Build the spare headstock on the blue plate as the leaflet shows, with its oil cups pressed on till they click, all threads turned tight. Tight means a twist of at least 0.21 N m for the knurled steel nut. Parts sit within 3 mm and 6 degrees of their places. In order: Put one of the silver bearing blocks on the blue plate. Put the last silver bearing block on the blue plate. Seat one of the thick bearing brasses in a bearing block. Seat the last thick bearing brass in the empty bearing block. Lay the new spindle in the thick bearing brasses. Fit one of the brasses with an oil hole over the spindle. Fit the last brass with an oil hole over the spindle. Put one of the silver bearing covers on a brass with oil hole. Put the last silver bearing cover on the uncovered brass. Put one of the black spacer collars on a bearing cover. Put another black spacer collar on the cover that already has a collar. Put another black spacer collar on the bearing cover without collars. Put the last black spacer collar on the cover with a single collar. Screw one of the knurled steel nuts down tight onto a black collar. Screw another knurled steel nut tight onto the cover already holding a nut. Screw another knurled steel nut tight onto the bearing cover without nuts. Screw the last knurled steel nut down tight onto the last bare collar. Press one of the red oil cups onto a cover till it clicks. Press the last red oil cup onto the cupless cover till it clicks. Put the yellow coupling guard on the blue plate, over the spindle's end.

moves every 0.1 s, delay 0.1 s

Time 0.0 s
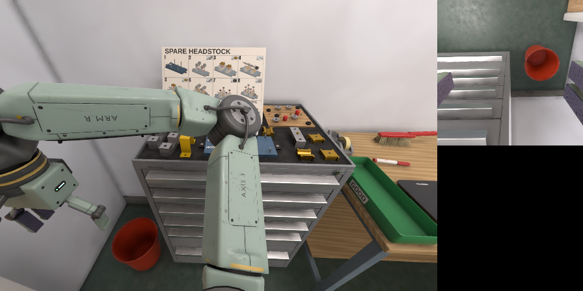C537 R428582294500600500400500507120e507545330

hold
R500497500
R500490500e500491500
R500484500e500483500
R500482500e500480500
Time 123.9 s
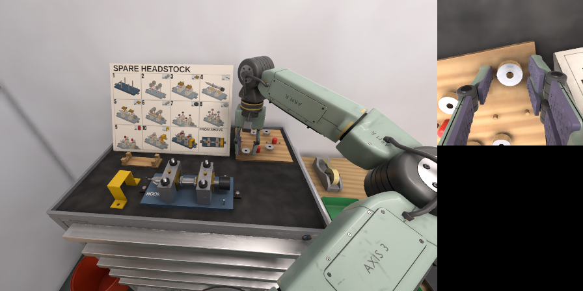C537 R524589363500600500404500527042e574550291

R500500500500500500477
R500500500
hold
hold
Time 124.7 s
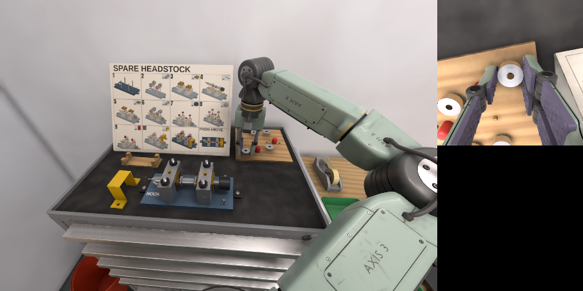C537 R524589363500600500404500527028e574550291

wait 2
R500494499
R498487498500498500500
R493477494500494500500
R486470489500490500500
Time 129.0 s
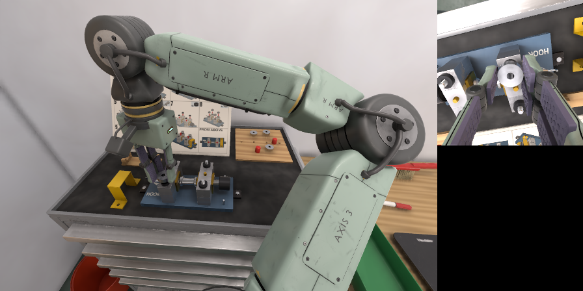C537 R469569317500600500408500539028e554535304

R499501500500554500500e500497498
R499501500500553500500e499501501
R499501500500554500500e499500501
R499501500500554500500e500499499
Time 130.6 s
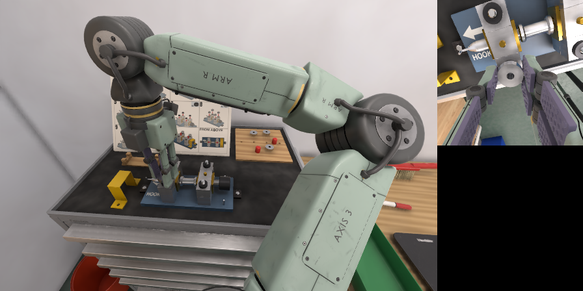C537 R469569317500600500590500456028e554534304

R500501501500554500500e502491490
R500501501500551500500
R500501501500533500500e501484483
hold
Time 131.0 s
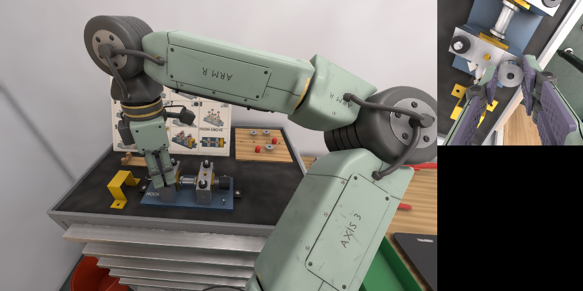C537 R468569317500600500531500405028e554530299

R500501500500502500500
hold
hold
R500501501500499500510
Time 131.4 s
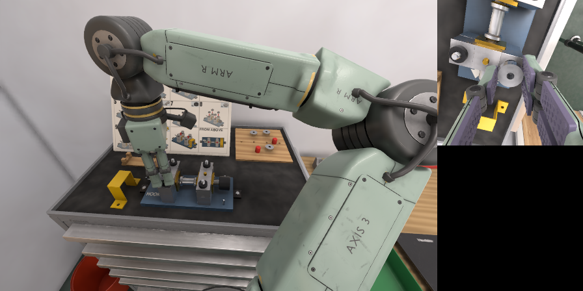C537 R469569317500600500521500402028e555528297

R500501501500499500507
hold
hold
R500500499500496500500
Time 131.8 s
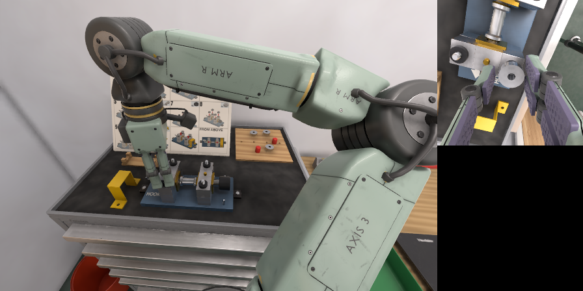C537 R469569317500600500522500402035e555528297

R500499499500477500500
R500498500500456500500e497527528
R500499501500446500500
R500500500500444500500
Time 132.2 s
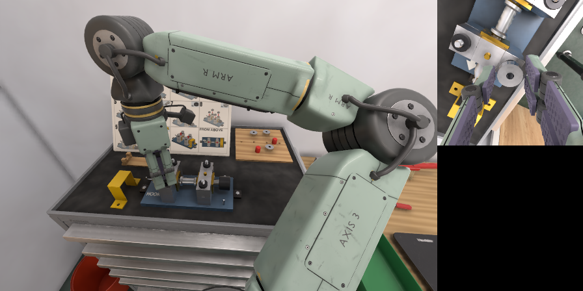C537 R469569317500600500552500415035e554534303

R499500499501443500500e492522521
R499501500501443500500e496509509
R500501500500444499500e498503503
R501500500500444499500e499501501
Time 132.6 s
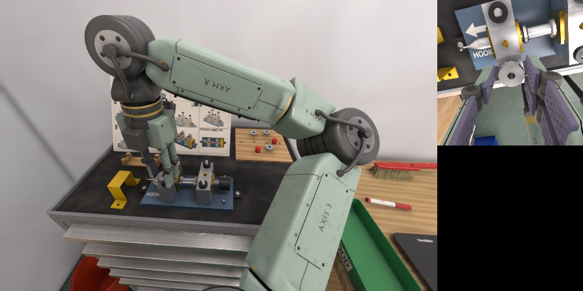C537 R468569317499600500598501481035e552544312

R500500500500443500500e500499499
R500500500500443500500e501496497
R500500499500444500500e499501501
R500500499500444500500e500503502
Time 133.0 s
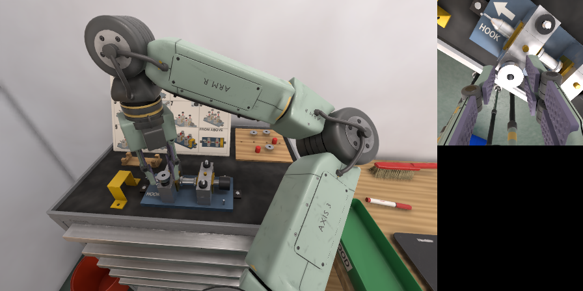C537 R468569317500600500580500560035e551543312

R500500500500444500500e500500500
R500500500500444500500e501498498
R500500500500443500500e500500500
R501500500500443500500e499502502
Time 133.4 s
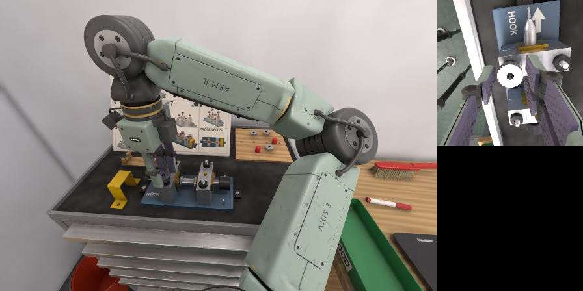C537 R468569317500600500510500600035e551544312

R501500500500443500500e500501501
R500500500500443500500e500498498
R500500500500442500500e500497498
R500500500500444500500e499501501
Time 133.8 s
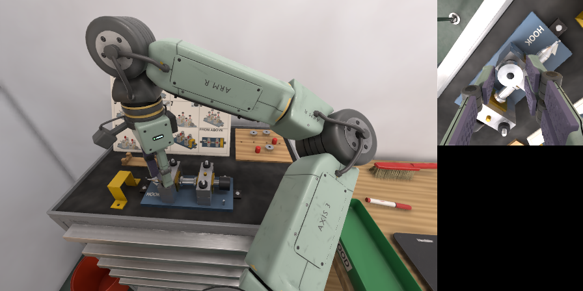C537 R469569317500600500432500573035e551544312

R500500500500445500500e499501501
R500500501500443500500e500499499
R500500501500444500500e501497498
R500500500500443500500e499502502
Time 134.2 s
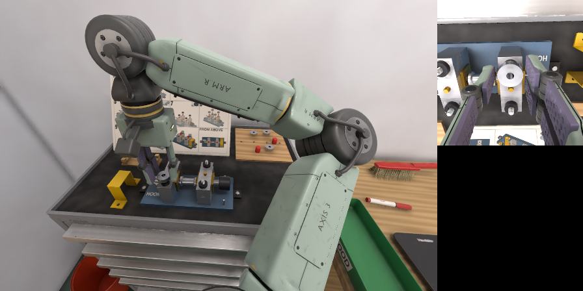C537 R469569317500600500400500499035e551544312

R500500500500443500500e499502502
R500500500500443500500e498504503
R500500500500444500500e495512510
R500500500500447500483e494511510
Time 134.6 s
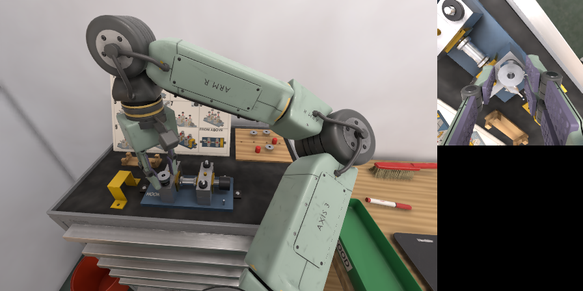C537 R469569317500600500434500425035e551545313

R500500501500467500500
R500500500501489500500
hold
hold
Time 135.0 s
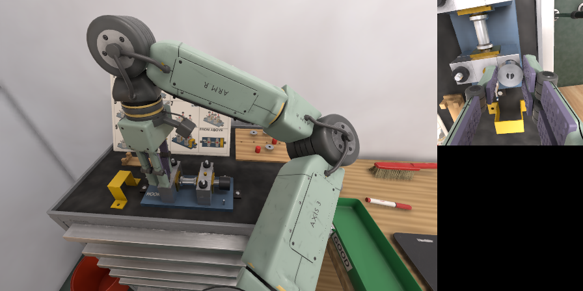C537 R469569317500600500479500402029e549549316

hold
R500500501500504500500
R500500500500523500500e507484487
R500500500500545500500
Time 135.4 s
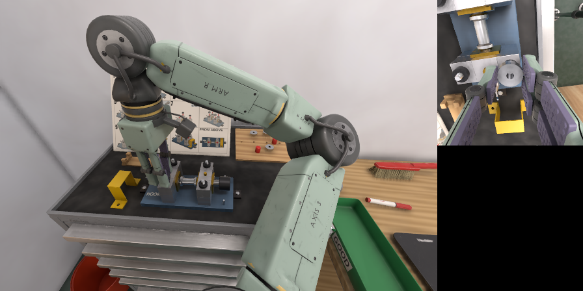C537 R469569317500600500477500403028e550548316

R500500500500554500500e511465469
R500500500500557500500
R500500500500556500500e504483483
R500500500500557500500e500497497
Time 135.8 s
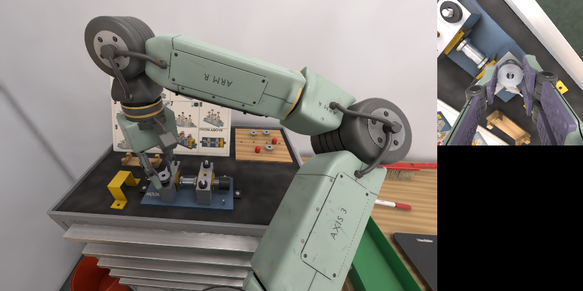C537 R469569317500600500418500443028e554535304

R500500500500556500500e499502502
R500500500500557500500e500502502
R500500500500557500500e500502502
R500500500500557500500e500499499
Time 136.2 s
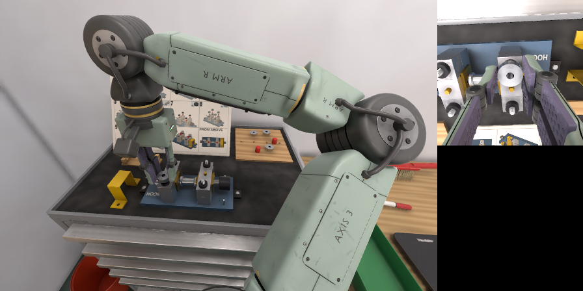C537 R469569317500600500403500522028e554535304

R500500500500557500500e500497497
R500500500500556500500e500499499
R500500500500556500500e500501501
R500500500500556500500e500502502
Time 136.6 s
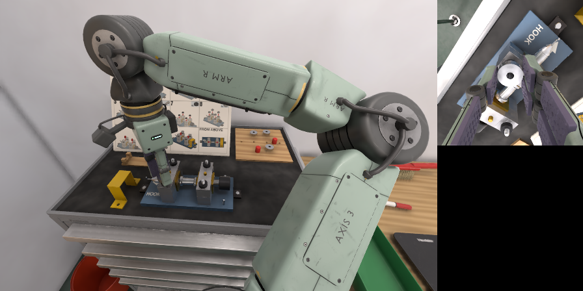C537 R469569317500600500452500588028e554534303

R500500500500557500500e500502502
R499500500500556500500e500502502
R499500500500556500500e500498499
R499500500500557500500e501498498
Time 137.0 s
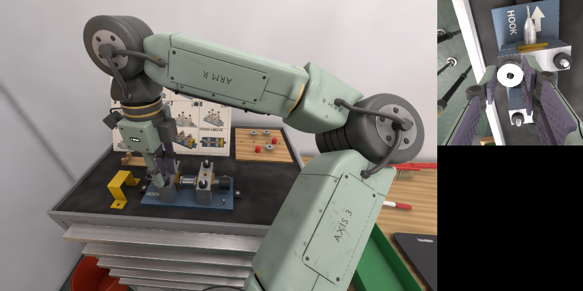C537 R469569317500600500532500595028e554535304

R500500500500557500500e501500500
R500500501500556500500e500502502
R499500501500556500500e500502502
R499500501500556500500e500503502
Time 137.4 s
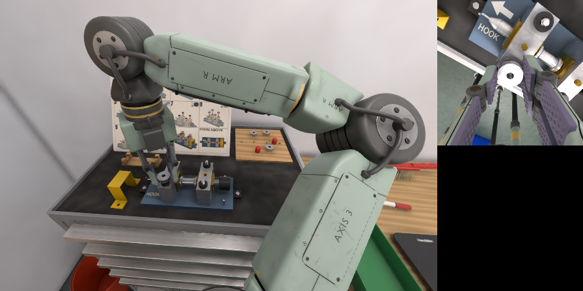C537 R469569317500600500592500539028e554535304

R500500501500556500500e500498498
R500500501501556500500e501497497
R500500501501556500500e500499499
R500500501500557500500e500498498
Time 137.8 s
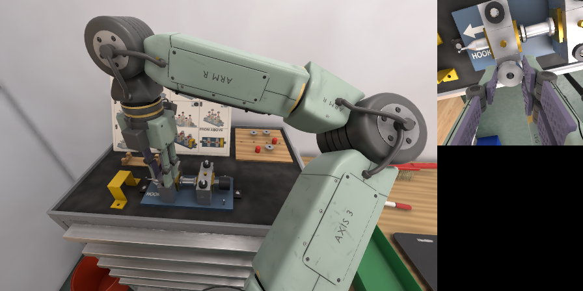C537 R469569317500600500591500459028e554534303

R500500501500557500500e501488489
R500500501500554500500e502487487
R500500501500533500500
R500500501500513500500
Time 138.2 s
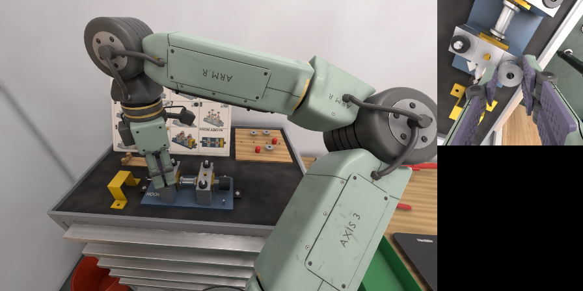C537 R469569317500600500532500405028e554531300

Re500501501
hold
hold
R500500501500499500510
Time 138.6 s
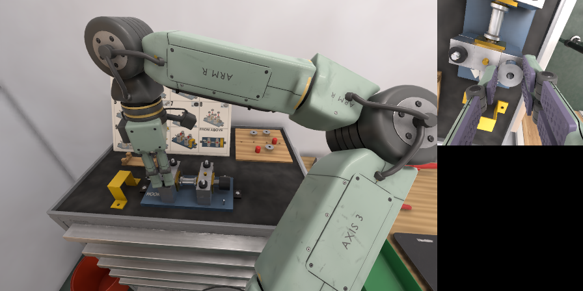C537 R469569317500600500521500402028e554531300

R500500501500499500507
hold
hold
R500500499500496500500
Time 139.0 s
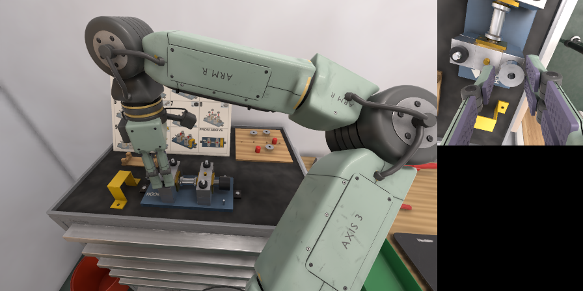C537 R469569317500600500522500402035e554531300

R500500499500477500500
R500500500500456500500e495527527
R500501501500445500500
R500501500500443500500e492527525
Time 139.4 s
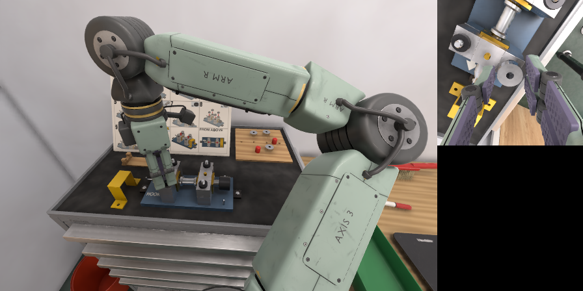C537 R469569317500600500552500415035e554536305

R499500499500444500500e493516515
R499500500501445500500e497505505
R500500500501444500500e500500500
R500500500500444500500e501497498
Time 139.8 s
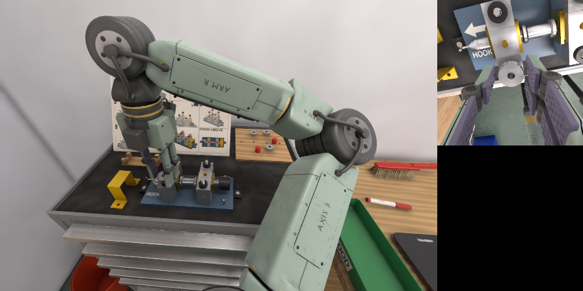C537 R468569317500600500596500472035e551544313

R500500499500443499500e499500501
R500500500500443499500e500501501
R500500500500442500500e500500500
R500500500500443500500e502498498
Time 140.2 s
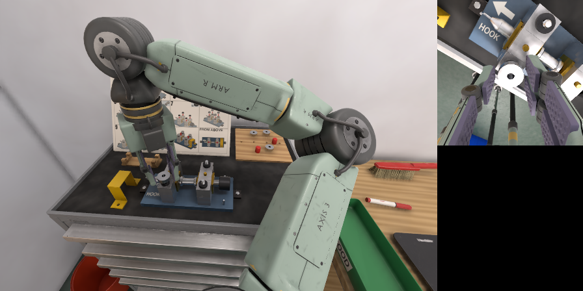C537 R468569317500600500580500560035e551544313

R501500499500444500500e501498498
R501500500500443500500e500501500
R500500500500442500500e500502501
R500500500500444500500e500499499
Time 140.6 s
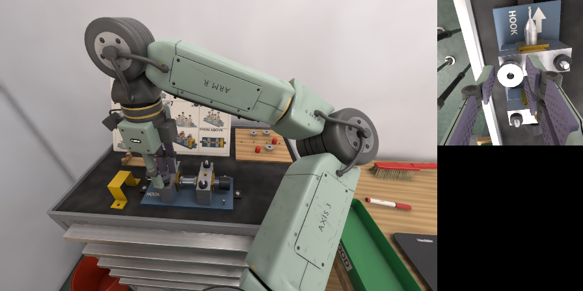C537 R469569317500600500508500600035e552544312

R500500500500444500500e501498498
R500500500500444500500e499502502
R500500500500443500500e499502502
R500500500500443500500e500499499
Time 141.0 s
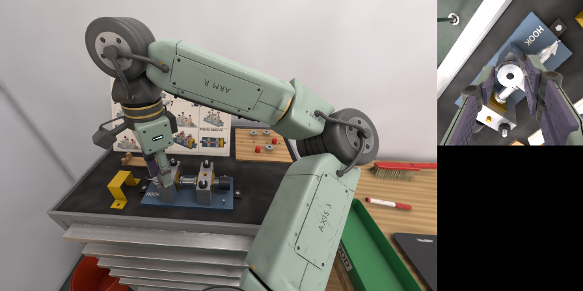C537 R469569317500600500441500580035e552544313

R500500500500443500500e501497497
R500500501500444499500e499500501
R500500501500444499500e499501502
R500500500500444500500e500500500
